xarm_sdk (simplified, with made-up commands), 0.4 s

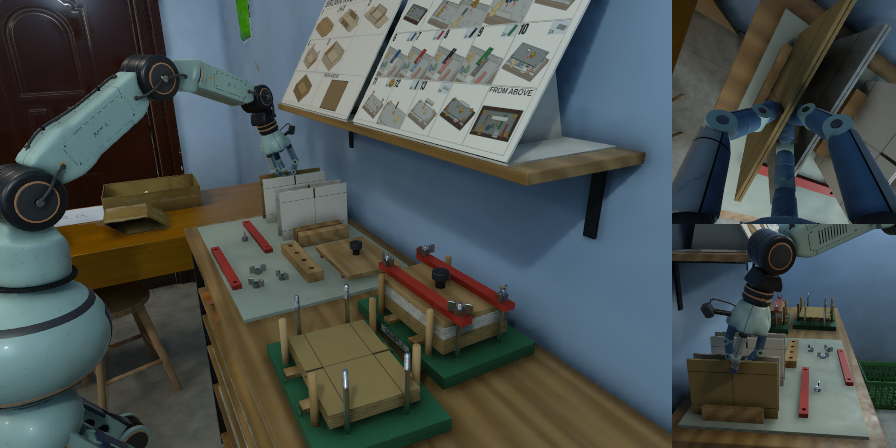R 690 94 142, 29 -11 -95, -33 -94 1, 3, tips 0 -13 147, 5 5 146, -7 5 145. Base. Camera -191 -1073 513, 64 69 -35, 72 -69 -4
arm.set_servo_cartesian([690.1, 94.3, 141.6, 179.6, -18.2, -19.2])
arm.set_gripper_position(19)
arm.move_thumb(0.0, -12.7, 146.9)
arm.move_index(5.0, 5.2, 145.9)
arm.move_middle(-7.0, 5.3, 145.2)
base.move(0.0, 0.0, 0.0)

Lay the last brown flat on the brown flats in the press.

arm.set_servo_cartesian([666.1, 98.2, 212.3, 186.7, -22.0, -23.5])
arm.set_gripper_position(0)
arm.move_thumb(0.0, -1.5, 141.5)
arm.move_index(-5.0, -4.8, 137.9)
arm.move_middle(2.1, -2.6, 139.2)
base.move(0.0, -0.2, 0.0)
